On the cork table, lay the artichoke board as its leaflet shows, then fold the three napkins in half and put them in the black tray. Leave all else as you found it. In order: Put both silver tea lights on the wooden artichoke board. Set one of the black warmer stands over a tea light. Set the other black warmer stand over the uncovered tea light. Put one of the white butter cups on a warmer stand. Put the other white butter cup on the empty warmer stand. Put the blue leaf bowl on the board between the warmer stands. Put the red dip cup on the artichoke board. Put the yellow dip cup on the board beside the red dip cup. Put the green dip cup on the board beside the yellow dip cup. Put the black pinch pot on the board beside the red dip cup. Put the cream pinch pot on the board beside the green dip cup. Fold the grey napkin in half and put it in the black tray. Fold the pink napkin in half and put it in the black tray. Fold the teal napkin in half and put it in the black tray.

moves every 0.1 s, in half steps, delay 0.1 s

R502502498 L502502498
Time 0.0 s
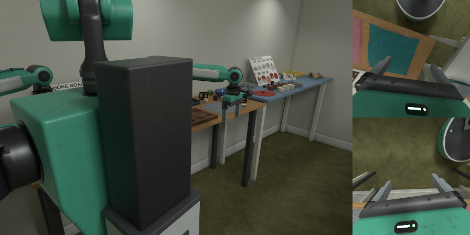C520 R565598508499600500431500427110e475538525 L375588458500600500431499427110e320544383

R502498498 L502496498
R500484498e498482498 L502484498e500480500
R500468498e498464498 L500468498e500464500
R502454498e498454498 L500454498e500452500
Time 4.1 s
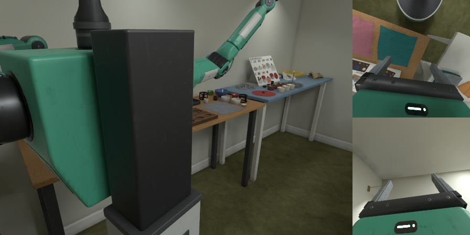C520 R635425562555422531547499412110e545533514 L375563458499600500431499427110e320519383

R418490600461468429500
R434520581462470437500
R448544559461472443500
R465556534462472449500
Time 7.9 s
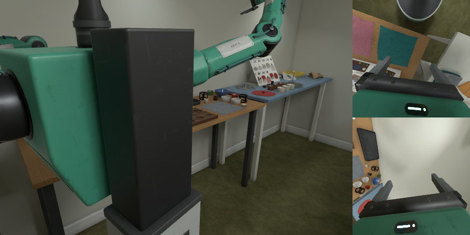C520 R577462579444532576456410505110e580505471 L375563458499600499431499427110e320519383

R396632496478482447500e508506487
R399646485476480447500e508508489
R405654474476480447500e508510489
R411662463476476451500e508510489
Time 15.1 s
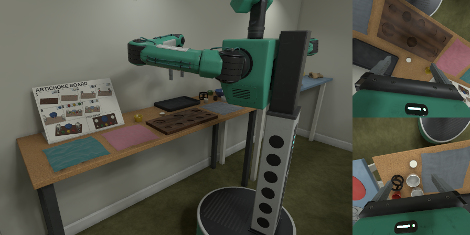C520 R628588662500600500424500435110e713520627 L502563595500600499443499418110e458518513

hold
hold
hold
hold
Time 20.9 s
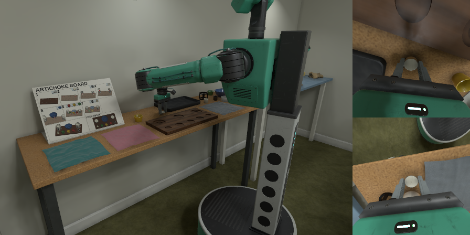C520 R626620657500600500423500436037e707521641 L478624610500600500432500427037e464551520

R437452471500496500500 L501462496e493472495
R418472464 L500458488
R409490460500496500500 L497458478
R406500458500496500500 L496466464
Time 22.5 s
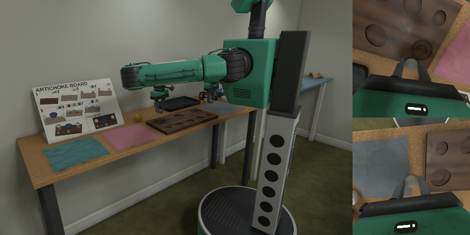C520 R557609626500600500430500428037e628541684 L476610576500600500432500427037e455542486

R413504461500498502500e389506487 L498510462
R426512465 L500516472
R441518471 L501518482
R465524483 L500518490
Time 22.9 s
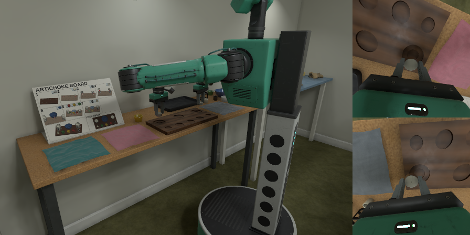C520 R539609618500600500431500427037e605543682 L475612568500600500432500427037e455542479

R485526492 L501516496500500502500
R500520498
hold
R502502500
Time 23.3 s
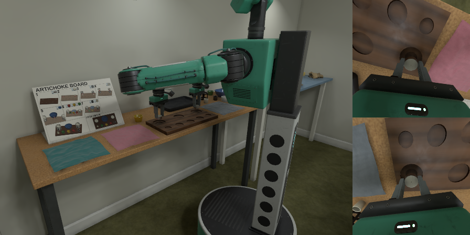C520 R534614615500600500431500427037e600547680 L475615567500600500432500427037e455544477

hold
L502504500
R502510500 L502510500
R502520498 L504518497
R502528498 L504524497
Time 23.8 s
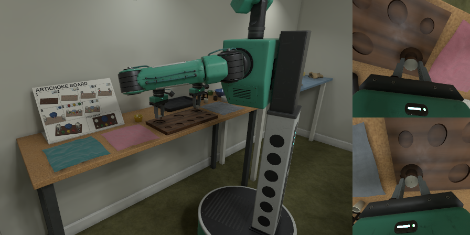C520 R534615616500600500431500427037e600547680 L475616567500600500432500427037e455544478

R502530498 L504528497
R502528498 L502526498
R502524498 L502522498e501502504
R502518500 L502516500
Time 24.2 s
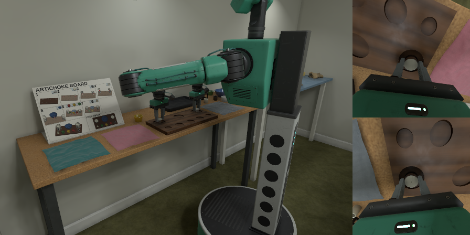C520 R534621615500600500431500427037e599550679 L475621567500600500432500427037e455547478

R502512500 L502512500
R502508500
hold
hold
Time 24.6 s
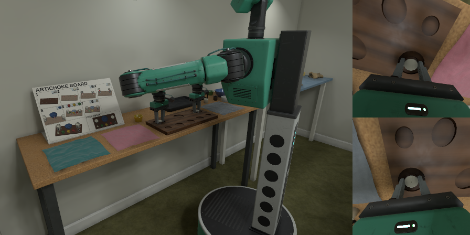C520 R534623615500600500431500427037e600551679 L476623567500600500432500427037e455547478

L502504500
R502502500500500500510 L502504500500500500510
R502502500500500500509 L502504498500500500509
hold
hold
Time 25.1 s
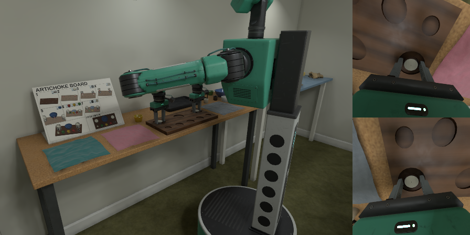C520 R534623615500600500431500427047e600551679 L476624567500600500432500427046e455547478

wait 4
L502502502
hold
hold
hold
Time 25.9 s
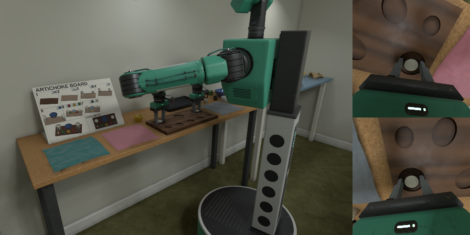C520 R534623615500600500431500427046e600551679 L476624567500600500432500427046e455548479

R500488498 L500486498
R500470498 L500468498
R502450498 L500448498
R504438499e501462508 L499436496
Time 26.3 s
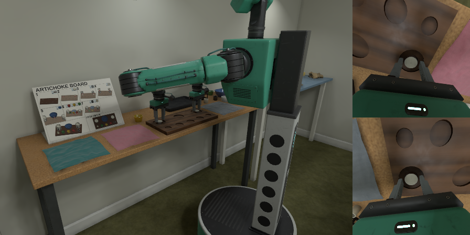C520 R534619615500600500431500427046e600550680 L476620567500600500432500427046e455546478

R515426508500502500500e514450512 L486424488
R527420518500504500500e535454515 L468420479
R548434533500508500500e566460518 L446436466
R568458546500512500506 L430458456
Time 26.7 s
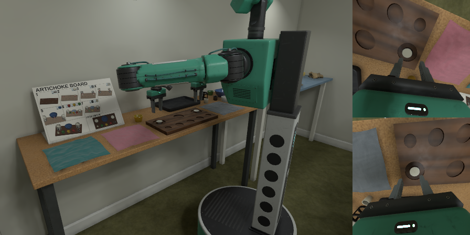C520 R538603618499600500430499429046e603541682 L471604564500600500432500427046e455539474

R577482555500514498500 L419478448e507482442
R582496558500514498505 L415488446500500500500e508484448
R582502558500516500500 L413492447e509486452
R582502558500518500505 L413494447e509492456
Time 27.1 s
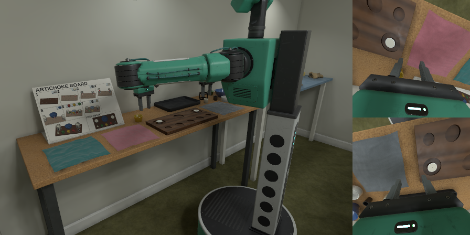C520 R553599630500600500423499436057e625537685 L454599554500600500432500427046e456535462

R582500558502520500500 L413492447e509492464
R582502558502520498505 L417492446
R582502558500520498500 L417492446
R582500558500520500505 L417492448
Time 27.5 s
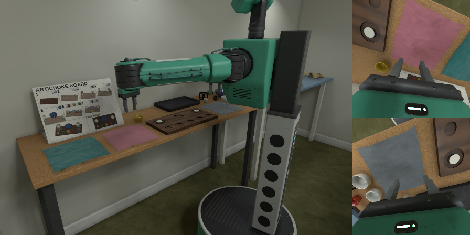C520 R572599644500600500414500449067e658534679 L433597542500600500432500427046e458533452

R582502558500520500500 L428494454
R582502558500520500506 L442496463
R582500558502520500500 L455498473
R582500558502520500505 L469498481
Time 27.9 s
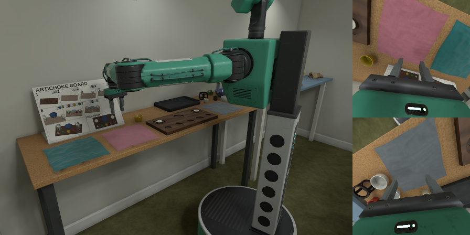C520 R587599655499600500408499461078e676532671 L421596534500600500432500427046e459533450

R582502558500520498500 L484500488
R582502558500520498505e570494443
R582502558500520500500
R582500556500518500504
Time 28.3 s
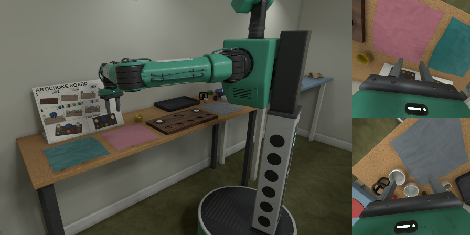C520 R604599667500600500403500474088e693528658 L417596533500600500432500427046e459533449

R582500556502516500500
R580502558502516500500
R580504556500514500500e532498457
R577506553500512500500 Le500492500
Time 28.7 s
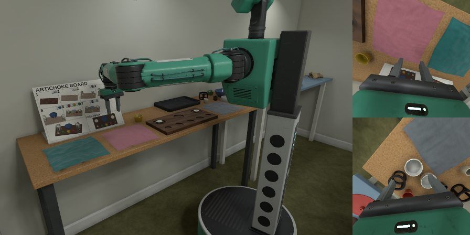C520 R620599680499600500401499486092e704526646 L418596533500600500432500427046e459533449

R566512546502508500500
R552520536502506498500
R532526521
R513526508
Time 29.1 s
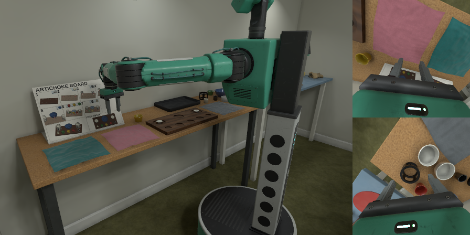C520 R633602689500600500400500492092e709525639 L418596533500600499432500427046e459533449

R504518501
hold
L502500498
hold
R500504498
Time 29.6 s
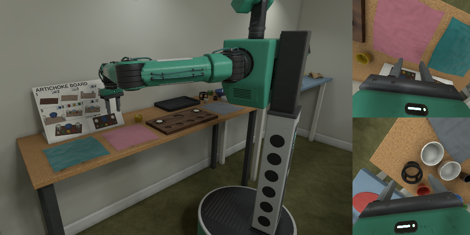C520 R634605690500600500400500492092e708525640 L418596533500600499432500427046e459533449

R500516498
R500532498500500500497e495506509
R502546500e494510511
R502554500
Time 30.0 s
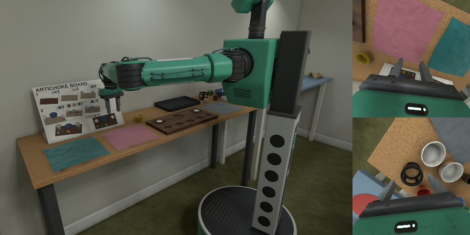C520 R634609690500600500400500492089e708525641 L418596533500600500432500427046e459532449

R502548498
R500532498
R502516498
R502506498
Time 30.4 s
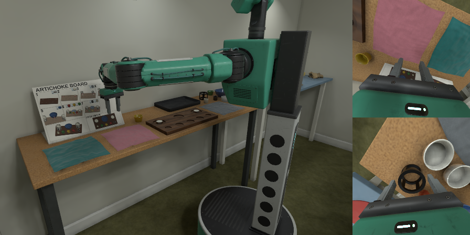C520 R634618690500600500400500492089e706526644 L418596533500600499432500427046e459533449

hold
R500500498500500502493
hold
R502500498500500500493
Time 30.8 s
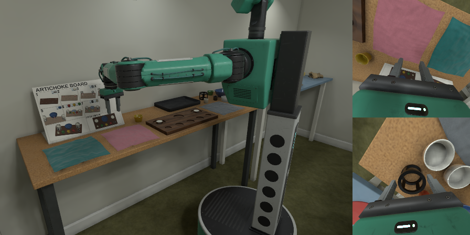C520 R634618690500600500400500492082e706526644 L418596533500600499432500427046e459533449

R502500498500500500493
R500502498500500500493
R502502500500500500493
hold
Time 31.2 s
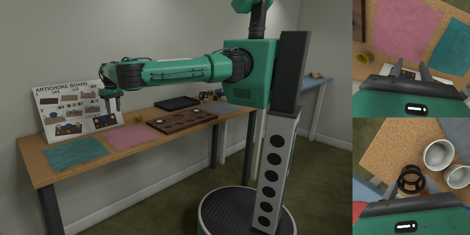C520 R634618690500600500400500492073e706526644 L418596533500600499432500427046e459533449

hold
R500502498500500500493
R500502498500500500504
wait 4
R500486498
R500470498
R502450498
R499432496e511502482
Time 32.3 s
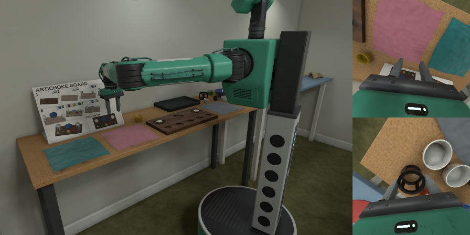C520 R634615690500600500400500492073e706526643 L418596533500600499432499427046e459533449

R486422486e508506487
R468424475e503506495
R447448458502498500500
R429474446500496500500
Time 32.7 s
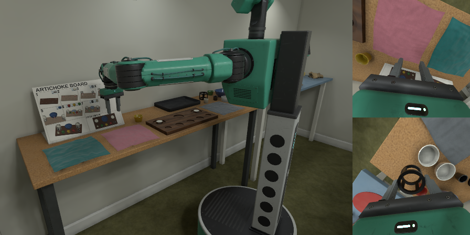C520 R631600688500600500400500492073e709526640 L418596533500600499432499427046e459533449

R420492440500492500500
R419500438500490500500
R421504435500486500500
R421504435500486502500
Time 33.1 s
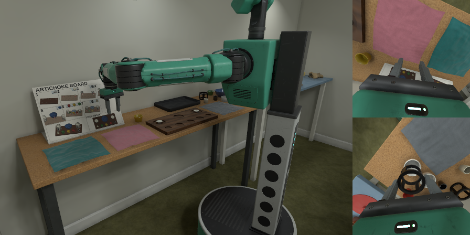C520 R615597676500600500401500487073e703526648 L418596533500600499432499427046e459533449

R419502438500484502500
R421502437500484500500
R421502437498484500500
R419502436498482500500
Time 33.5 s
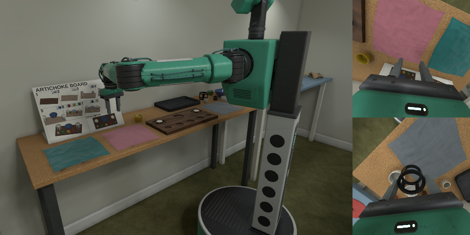C520 R597598661500600500403500475073e687529664 L418596533500600499432499427046e459533449

R419502438500482500500
R421502437500480502500e394514563
R421502437500480502500e391508555
R421500437500480502500
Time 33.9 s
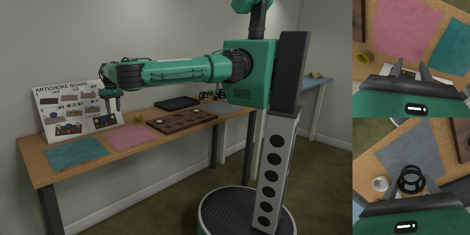C520 R582598650500600500407500463073e671533674 L418596533500600499432499427046e459533449

R421502437500480500500
R419502438500478500500
R419502438500478500500
R421502437500480500500e371508518
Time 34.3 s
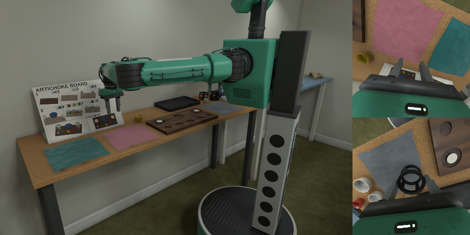C520 R565599637500600500413500450073e646536683 L418596533500600499432499427046e459532449

R421502437500480502500e372502508
R421500437500478502500
R421502437498478500500
R421502437498480500500
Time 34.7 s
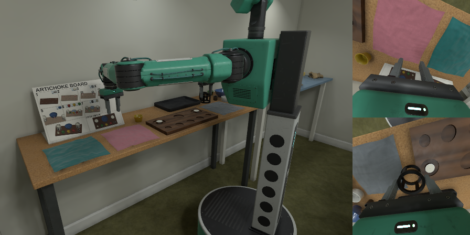C520 R548599624500600501422500437073e618538684 L417596533500600499432500427046e459532449

R421502437500480502500
R423502437500480502500
R423502437500482500500e394498466
R422502439500482500500
